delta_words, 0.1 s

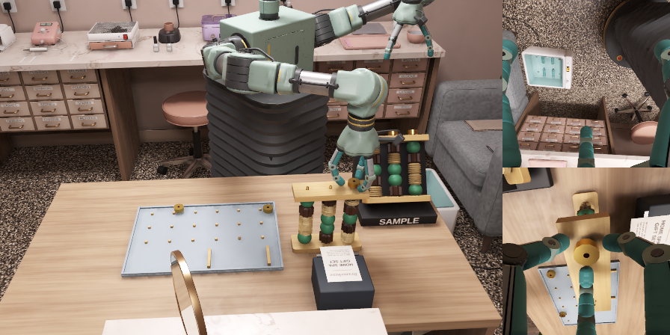R 235 655 945, 0 100 0, -56 0 -83, 41, tips 0 -29 147, 25 14 146, -24 14 147. L 476 519 1477, 0 100 0, -78 0 -62, 142, tips 0 82 147, 71 -41 147, -71 -41 147. Base. Camera 859, -1 54 84, 100 2 0

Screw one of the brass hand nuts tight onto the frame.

R up 1 ccw 32 open 1t500500500i499500501m500500500 L right 0 B500500500
